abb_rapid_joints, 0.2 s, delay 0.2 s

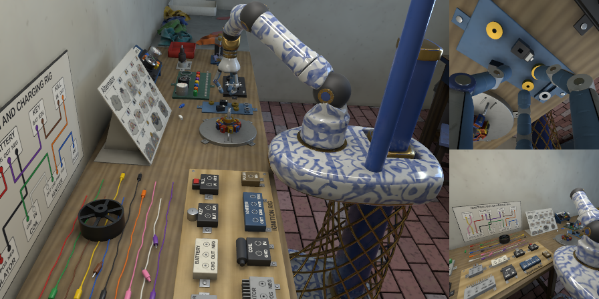R joints 33 57 -44 77 41 63 88, 356 -475 82, 0 1 -100, -99 -16 0, 33, tips 0 -26 146, 20 12 147, -20 12 146. Torso joints 584. Base. Camera 412 1113 743, -3 -86 -52, -100 0 5
MoveAbsJ [32.8,56.6,-44.3,76.9,41.1,63.1,88.0], vmax, fine, tool0;
g_MoveTo 32.6;
Set_thumb [0.0,-26.2,146.4];
Set_index [20.2,11.5,146.6];
Set_middle [-20.2,11.8,146.3];
Set_torso [583.6];
Set_base [0.0,0.0,0.0];

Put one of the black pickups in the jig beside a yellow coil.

g_MoveTo 48.3;
Set_thumb [0.0,-42.5,146.4];
Set_index [23.3,13.4,146.6];
Set_middle [-23.3,13.7,146.4];
Set_base [0.0,0.1,0.0];
